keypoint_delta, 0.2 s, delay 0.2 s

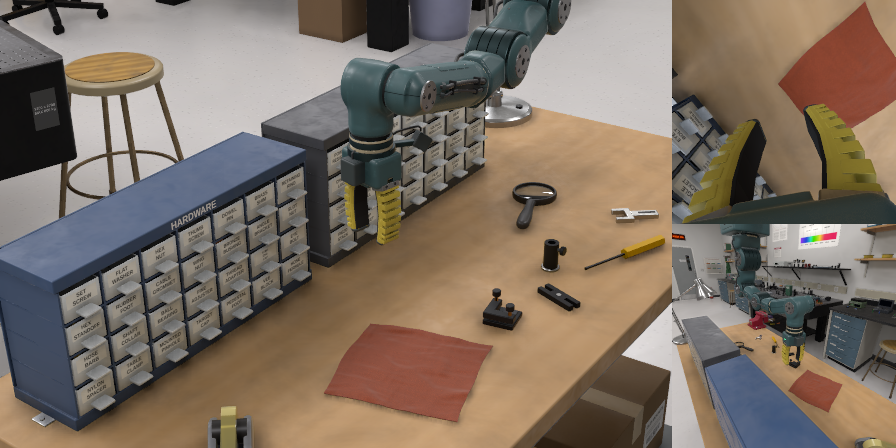R 31 779 1489, 0 100 0, 64 0 -76, 43. Base. Camera 1852, -1 46 89, 100 3 0

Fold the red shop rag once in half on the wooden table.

R500504500502499496496499503 B499500500
